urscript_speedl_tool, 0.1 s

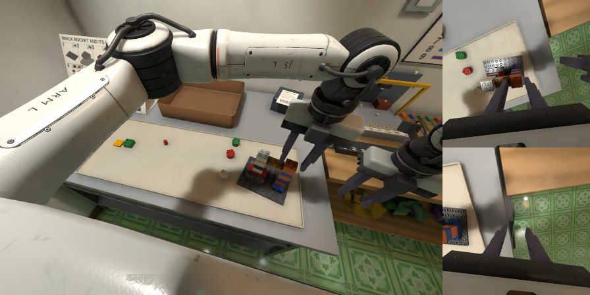R 376 432 167, 0 100 0, 86 0 -51, 48. L 194 353 231, 0 100 -1, 89 0 -46, 44. Base. Head 14 52. Camera 499, 0 78 62, 100 0 0

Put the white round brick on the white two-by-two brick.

speedl(in_tool([-0.045, -0.077, -0.068, 0.00, 0.00, 0.00]), a=5) # right
rq_move(158) # right
speedl(in_tool([-0.029, -0.171, -0.112, -0.01, 0.00, -0.53]), a=5) # left
rq_move(158) # left
set_base([0.000, 0.000, 0.00])
set_head([0.00, 0.00])
